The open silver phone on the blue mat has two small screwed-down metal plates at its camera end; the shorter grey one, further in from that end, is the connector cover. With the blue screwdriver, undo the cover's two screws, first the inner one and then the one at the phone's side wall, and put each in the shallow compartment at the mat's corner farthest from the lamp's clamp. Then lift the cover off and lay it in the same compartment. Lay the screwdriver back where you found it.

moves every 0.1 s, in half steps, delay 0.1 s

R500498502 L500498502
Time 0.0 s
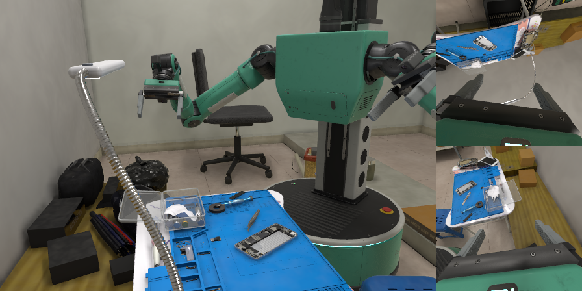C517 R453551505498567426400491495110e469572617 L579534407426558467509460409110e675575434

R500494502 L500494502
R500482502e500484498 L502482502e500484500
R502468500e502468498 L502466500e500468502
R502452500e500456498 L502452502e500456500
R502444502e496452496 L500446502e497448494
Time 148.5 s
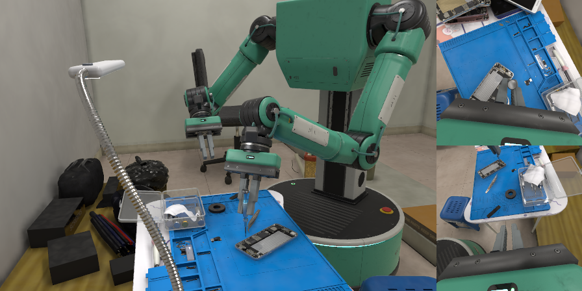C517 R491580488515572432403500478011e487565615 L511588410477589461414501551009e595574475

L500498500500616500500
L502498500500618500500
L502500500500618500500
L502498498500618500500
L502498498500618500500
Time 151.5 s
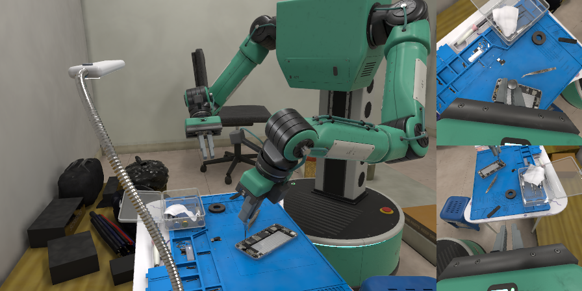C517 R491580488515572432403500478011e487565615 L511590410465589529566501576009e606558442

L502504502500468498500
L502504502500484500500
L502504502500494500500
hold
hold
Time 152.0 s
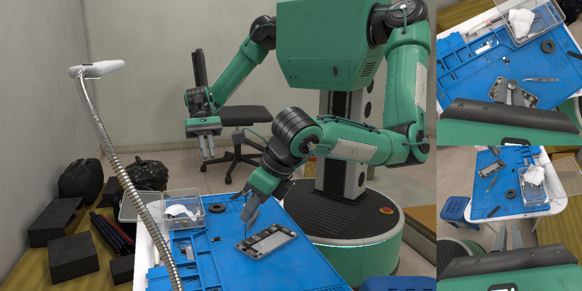C517 R491580488515572432403500478011e487565615 L511590410460589522550501587009e610562445

L502504500502488498500
L502504500502474498500
L502504502500460500500
L502504502500448500500
L500504500502438500500
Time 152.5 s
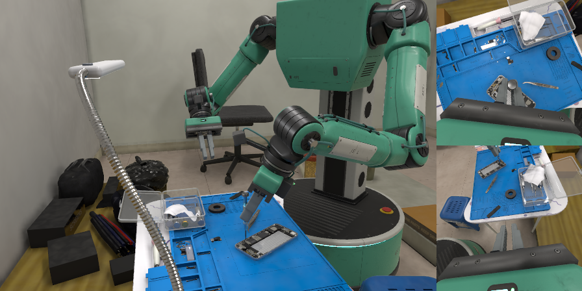C517 R491580488515572432403500478011e487565615 L511590410457589516535500594009e611565447

L500504500502434500500
L502504500502436500500
L502504502500440500500
L502504500500452500500
L500504502502464500500
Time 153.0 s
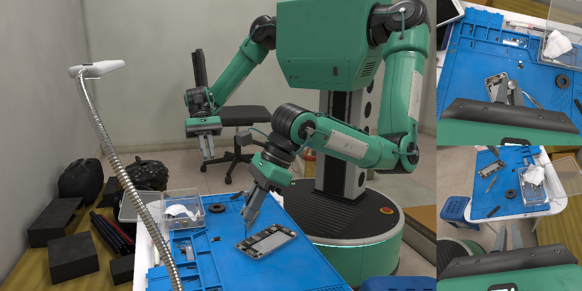C517 R491580488515572432403500478011e487565615 L511590410455589489477500597009e612572457

L502500500502480498500e486506516
L502496500
L502490500
L502486500
hold
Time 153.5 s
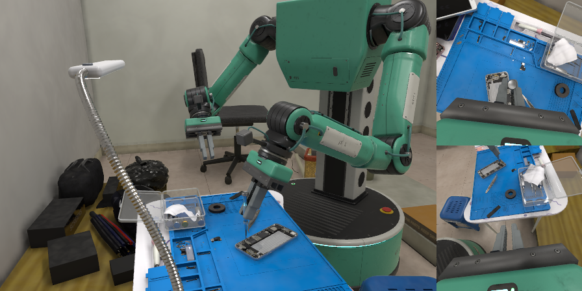C517 R491580488515572432403500478011e487566615 L511589410458589484466500594009e609573460

hold
hold
R505500487502496500500 L508496501500514502500
R509502471502494500500 L516494502500530502500
R515504446502490502500 L526494501500548500500
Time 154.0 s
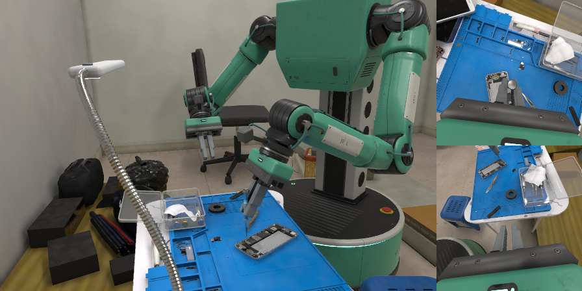C517 R491580486517572433403500476011e487566614 L512588410457589487472500596009e610573459

R520506425502488502500 L530494503498558500500
R523506409504484502500 L534496502498564500500
R526506401504482502500 L534498502500566500500
R526506399504482504500 L532500503500566498500
R526508401504482504500 L532504503500562498500
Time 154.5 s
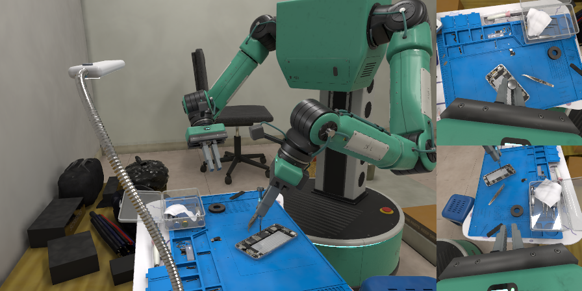C517 R496582464524575438407500463011e486567592 L520587410456589511525500597009e618569450

R526506401504482504500e512484386 L528506503500552500500
R526506401504484504500e516480386 L522506502500540500500
R526506401504484502500e520472385 L512508501500522500500
R524506401504484502500e522466387 L504510502500508500500
R522508403504484504500 L500510504
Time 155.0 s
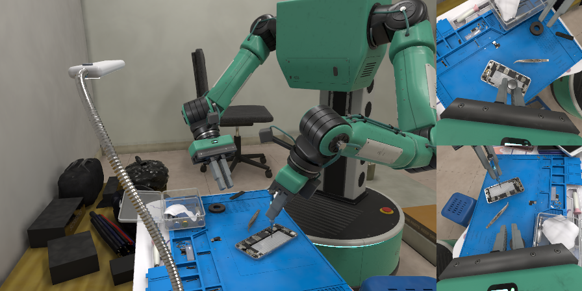C517 R503585438532578446414500449011e489562562 L525590410463589526557500582009e621565443

R523512407504484504500 L500508502
R519518416502486502500 L500504502
R519524428502488502500 L500504502
R514534442500492502500 L500504502
R511536451500494502500 L500506502
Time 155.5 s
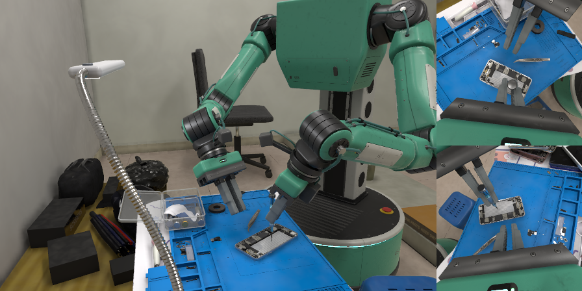C517 R509589416537581453421500438011e497551537 L525591411463589526557500582009e622565444

R508534463
R507522475500498500500 L500508504
R503512490
hold
hold
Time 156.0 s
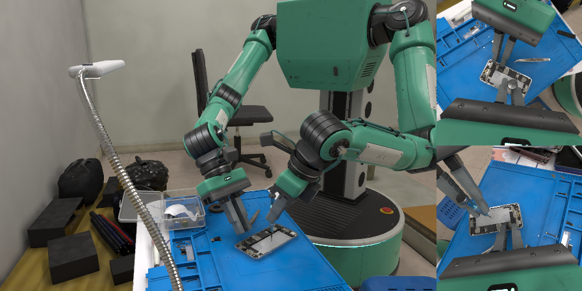C517 R511596408538581455423500436011e504545526 L525591411462589526557500582009e622565444

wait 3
R498498502
hold
R498496502
hold
hold
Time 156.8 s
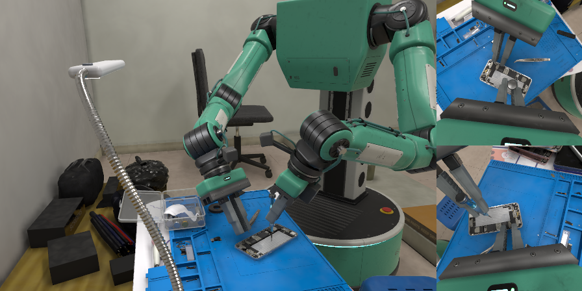C517 R510596408538581455423500436011e504545526 L525591411462589526557500582009e622565444

R504504498
R509508491
R511510489
R507510491
R504508496
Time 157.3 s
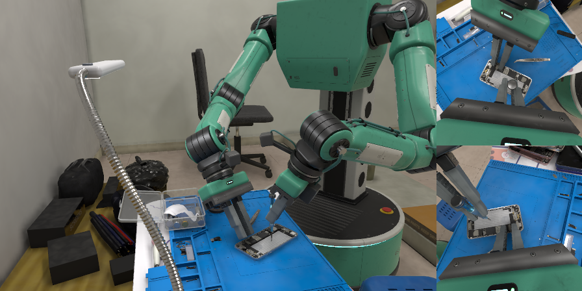C517 R512598407538581455423500436011e506544524 L525591411462589526557500582009e622565444

R502506500
hold
hold
hold
R500498502500500500497
hold
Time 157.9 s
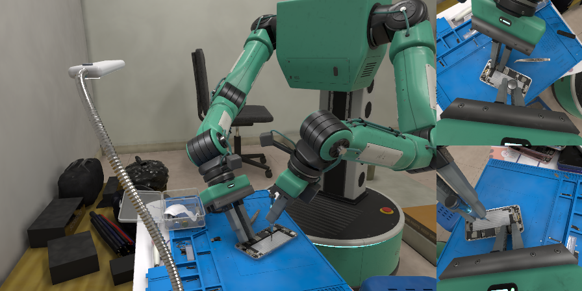C517 R512599406538581455423500436011e507543523 L525591411462589526557500582009e622565444

R500498502500500500497
hold
hold
hold
hold
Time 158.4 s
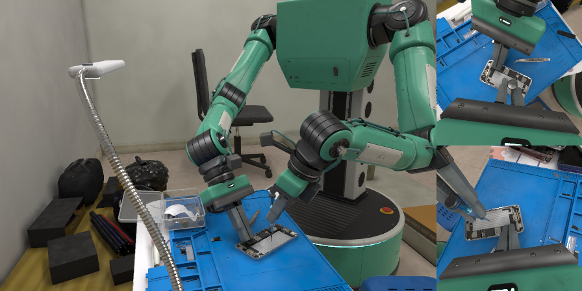C517 R512599406538581455423500436001e507543523 L525591411462589526557500582009e622565444

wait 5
R500498502
R500496502
R500492502
R500490502
R500488502
R500488502
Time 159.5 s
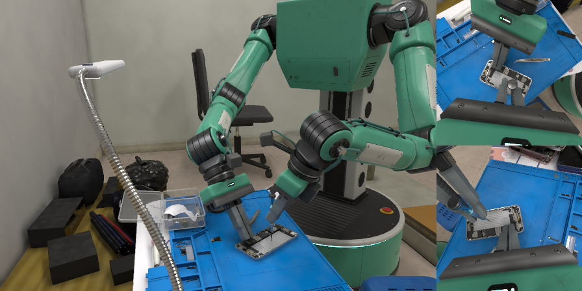C517 R512598406538581455423500436001e507543523 L525591411462589526557500582009e622565444

R500490502
hold
hold
hold
R503488512500502500500
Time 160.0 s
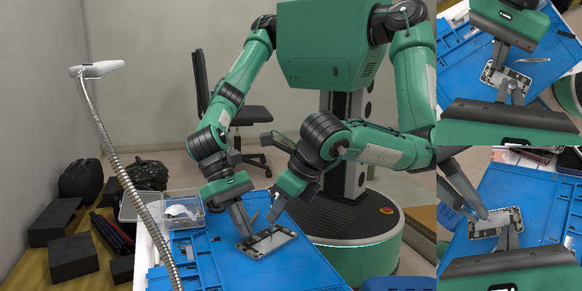C517 R512597406538581455423500436001e506543523 L525591411462589526557500582009e622565444

R507476525498506500500
R513466551496512498500e471556567
R522464574496516496500e470572594
R528476594494522497500
R531490605494528497500
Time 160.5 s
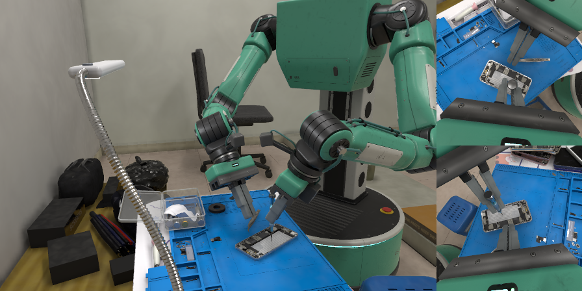C517 R515590418534579449417499444001e500553536 L525591411462589526557500582009e622565444

R534500611491530495500
R533500609491530495500e511568622
R533502609491530495500e522562618
R533502609492530497500e530554615
R531506605494528497500e536548611
